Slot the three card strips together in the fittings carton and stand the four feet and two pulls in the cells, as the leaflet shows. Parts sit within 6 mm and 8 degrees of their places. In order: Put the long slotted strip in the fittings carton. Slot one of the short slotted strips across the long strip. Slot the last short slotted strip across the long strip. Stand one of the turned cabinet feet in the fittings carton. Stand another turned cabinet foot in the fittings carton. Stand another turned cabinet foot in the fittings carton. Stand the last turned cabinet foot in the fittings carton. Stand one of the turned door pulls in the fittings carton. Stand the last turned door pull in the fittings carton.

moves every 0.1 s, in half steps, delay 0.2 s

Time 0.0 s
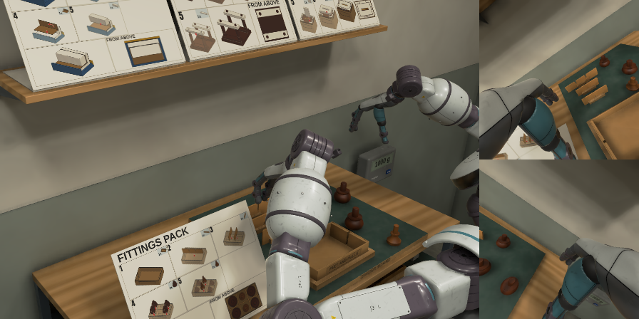C525 R621690710500600500434500575119t521486652i530630654m506630655e739691704 L531693580500600501566501425119t522514652i530370654m506370654e530700465

hold
B497498500
B490492500
B480485500
B470478500
B462472500
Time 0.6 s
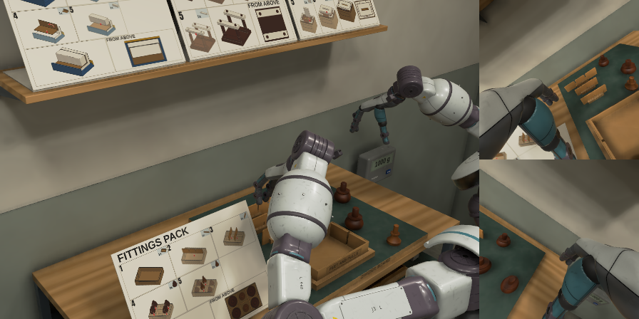C525 R622690709500600500434500575119t521486652i530630654m506630655e741691703 L533694580501600501566500425119t522514652i530370654m506370654e532700464

B456468500
B454466500
B454466500
B457468500
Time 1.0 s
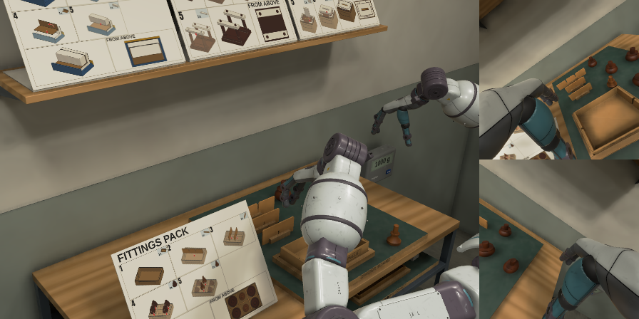C525 R647690704500600500434500575119t521486652i530630654m506630655e765691698 L557693575500600501566500425119t522514652i530370654m506370654e555700459

B462472500
B470477500
B479484500
B489492500
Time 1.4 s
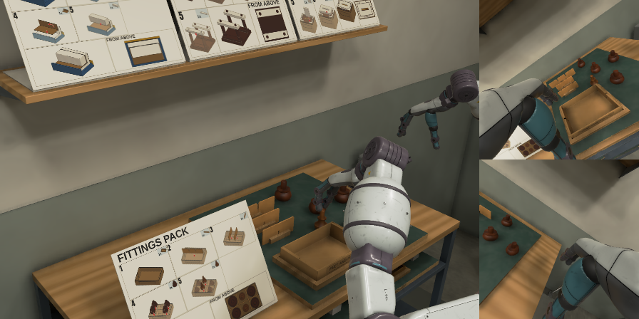C525 R667689700499600500434499575119t521486652i530630654m506630655e785691693 L578692570500600501566501425119t522514652i530370654m506370654e575700455

hold
hold
hold
hold
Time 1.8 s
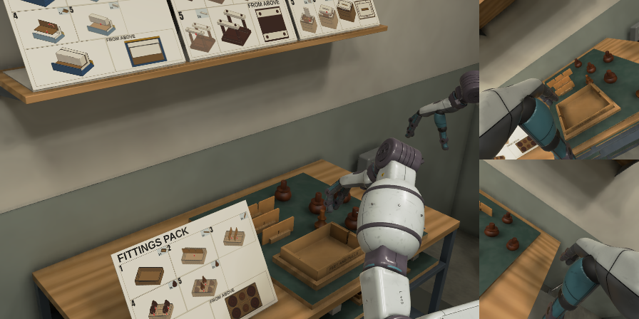C525 R669690699500600500434500575119t521486652i530630654m506630655e788691693 L580693570500600501566501425119t522514652i530370654m506370654e579700454

hold
L496502508t500498501i500502501m500502500
L486508518t500495501i500505501m500506500
L472514536t500492501i500508501m500509500
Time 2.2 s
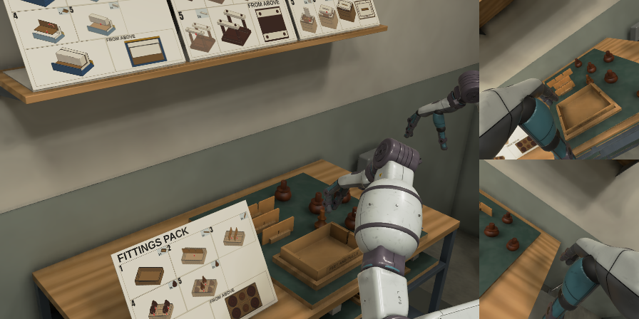C525 R670690699500600500434500575119t521486652i530630654m506630655e788691693 L580693570500600501566501425119t522514652i530370654m506370654e578700454

L460516554t500491501i500509500m500510500
L449522569t500490500i500509500m500510500
L444528579t500490500i500510500m500510500
L439530582t500489500i500510500m500511500e478510568
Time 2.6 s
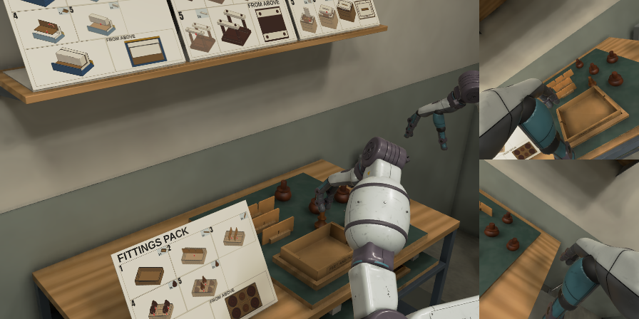C525 R670690699500600500434500575119t521486652i530630654m506630655e788691693 L572696580500600500566500425099t522502653i530383655m506382654e574702463

L437528583t499489500i500510500m500511500e480510567
L437526583t500489500i500510500m500511500e482510570
L438528585t500490500i500511500m500510500e483516572
L438528585t500491500i500511500m500510500e486512572
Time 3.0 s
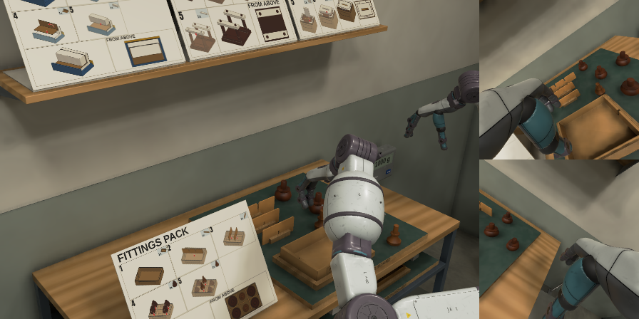C525 R670690699500600500434500575119t521486652i530630654m506630655e788691693 L559702597501600500566499425071t521488653i530396655m506397654e570705478

L438530585t500491500i500511500m500511500e488514568
L438528585t500491500i500510500m500511500
L437528583t500491500i500506500m500505500
L437528583t500492500i500505500m500505500
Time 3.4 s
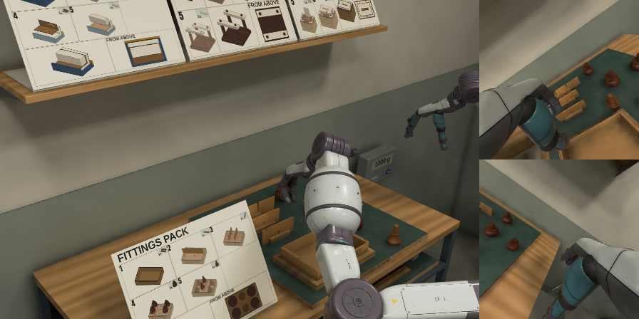C525 R670690699500600500434500575119t521486652i530630654m506630655e788691693 L546708615501600500566499425046t521477653i530410655m506410655e567707494

L437530583t500498499i500504499m500502499
L438532585t501488497i500512497m500507498e501506576
L438534585t500499500i500501500m500501500e504502576
L439534582t500496499i500501500m500501500e506498575
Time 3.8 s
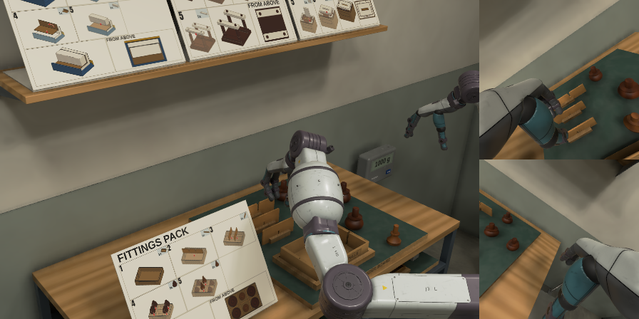C525 R670690699500600500434500575119t521486652i530630654m506630655e788691693 L534713630501600499566499425034t522470653i530416654m506415654e567709507

L440536581t501489498i500505499m500503500
L442538577t500502501i500497501m500499501
L449538569t499506502
L461538551
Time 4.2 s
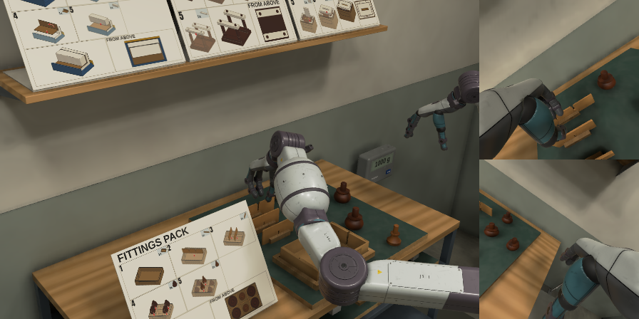C525 R670690699500600500434500575119t521486652i530630654m506630655e788691693 L522721647501600499566499425019t522460651i530422653m506418654e568709524

L473534535
L485526516
L494520505501500502500
L500512500
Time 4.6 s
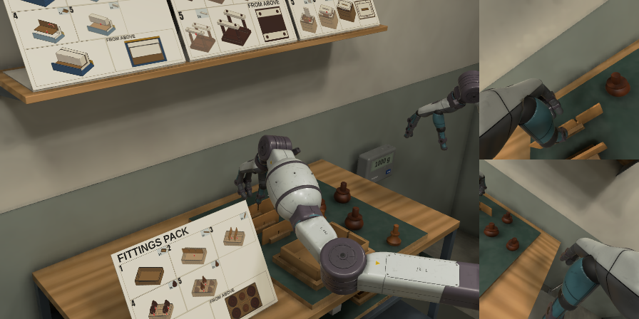C525 R670690699500600500434500575119t521486652i530630654m506630655e788691693 L514729657500600499566499425032t521468653i530416655m506416655e571711537

hold
hold
L500500500
hold
hold
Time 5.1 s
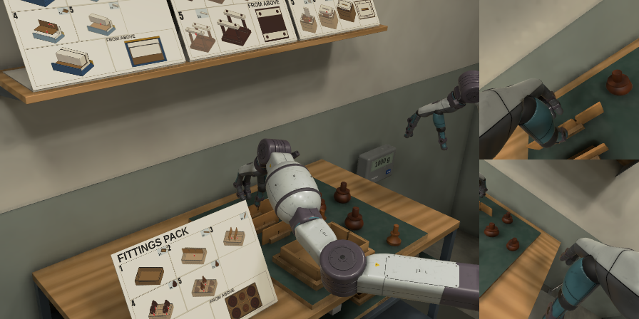C525 R670690699500600500434500575119t521486652i530630654m506630655e788691693 L514730657500600500566500425032t521468653i530416655m506416655e571712536

hold
hold
hold
L498500501
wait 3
L498510497
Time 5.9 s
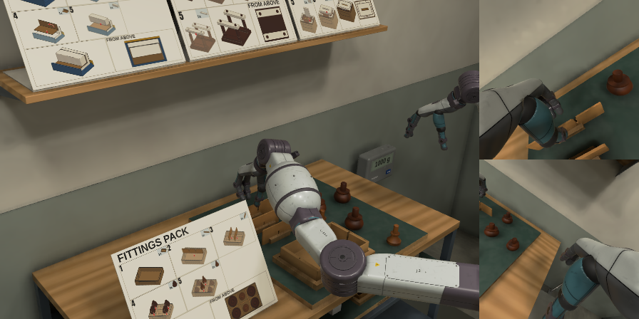C525 R670690699500600500434500575119t521486652i530630654m506630655e788691693 L514731657500600500566500425032t521468653i530416655m506416655e571712536

L495524496
L495536496
L496538498e499514488
L497530500e501510487
L499518498
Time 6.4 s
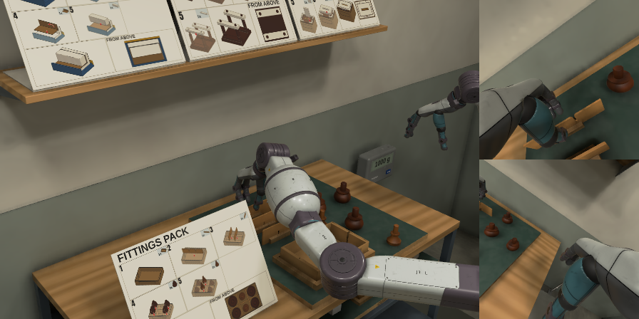C525 R670690699500600500434500575119t521486652i530630654m506630655e788691693 L513736657500600500566500425032t521468653i530416655m506416655e570715535

hold
L500502500
hold
hold
